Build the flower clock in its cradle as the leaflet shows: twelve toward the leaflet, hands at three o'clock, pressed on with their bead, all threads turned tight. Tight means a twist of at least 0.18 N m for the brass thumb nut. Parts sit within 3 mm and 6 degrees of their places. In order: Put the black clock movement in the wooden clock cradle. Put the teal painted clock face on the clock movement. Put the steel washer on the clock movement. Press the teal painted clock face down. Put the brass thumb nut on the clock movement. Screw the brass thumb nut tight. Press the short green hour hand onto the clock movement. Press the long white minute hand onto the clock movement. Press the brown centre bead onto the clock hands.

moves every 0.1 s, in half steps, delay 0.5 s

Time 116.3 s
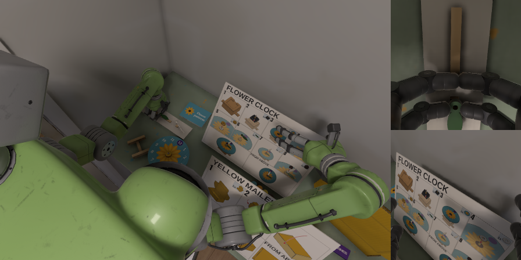C561 R569660332497557582600500504126t518426647i518574647m482574647r482426647e513673271 L444746406493600505559500580000t518509627i518496626m482487630r482513630e409683336

L497480499t500496499i500504499m500508497r500492497
L497478499i500504499r500491496
L497480499t500498499i500503498m500509495
L497484499t500501502i500495503m500502500r500498500
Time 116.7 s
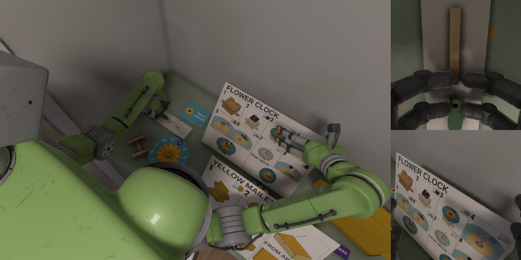C561 R569660332497557582600500504126t518426647i518574647m482574647r482426647e513673271 L444745406493600505559500580005t518513629i518491628m482487630r482513630e409683337

L499490498m500503500
Lr500497500
Lt500501501m500503499r500497499
Lm500504498r500496498
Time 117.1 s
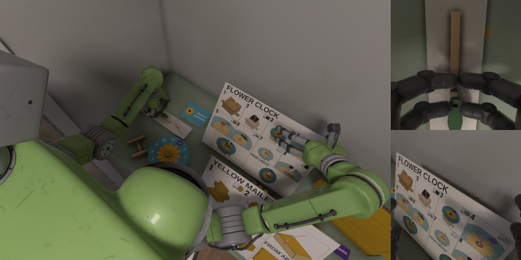C561 R569660332497557582600500504126t518426647i518574647m482574647r482426647e513673271 L444741406493600505559500580000t518509628i518495627m482487631r482513631e409682337

L497496497
L500484487
L505470472m500505498r500495498
L510460449499502498500r500495497
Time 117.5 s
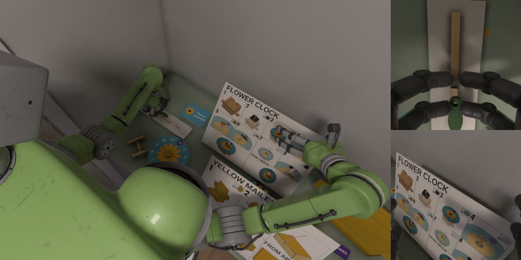C561 R569660332497557582600500504126t518426647i518574647m482574647r482426647e513673271 L444740406493600505559500580005t518510630i518490630m482487632r482513632e409682337

L515454432m500505497
L519452417499502498500m500506497r500494497
L521454411497502499500r500494496
L521458407497504499500m500506496
